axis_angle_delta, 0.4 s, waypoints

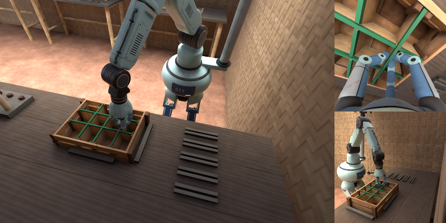R 455 -215 851, 3 -2 -100, 2 100 -2, 1, tips 0 -11 146, 6 5 144, -4 5 145. Base. Camera 879 41 1421, -70 -11 -71, -21 97 6

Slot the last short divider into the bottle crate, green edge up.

position: 0.0 0.0 0.0; gripper: 0.9; thumb: 0.0 -0.5 0.1; index: 0.3 0.2 0.0; middle: -0.3 0.2 0.0
